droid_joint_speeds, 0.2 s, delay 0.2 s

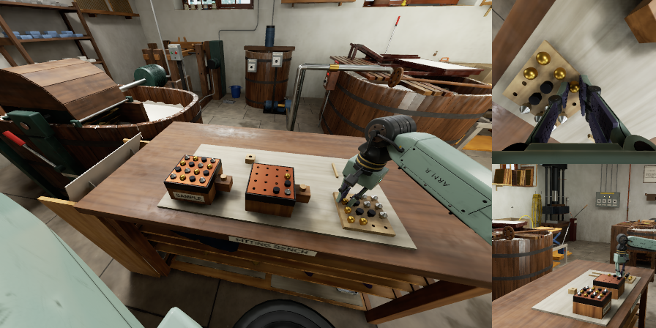R joints 63 101 -77 106 -76 99 -110, 689 -69 56, 0 0 -100, 42 91 0, 18. Torso joints 606. Base. Camera 229 43 485, 66 39 -64, 51 -86 0

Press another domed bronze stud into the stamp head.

[-0.06, 0.23, 0.26, -0.19, 0.27, 0.23, -0.01, 1.00, 0.000, 0.000, 0.000, 0.00]
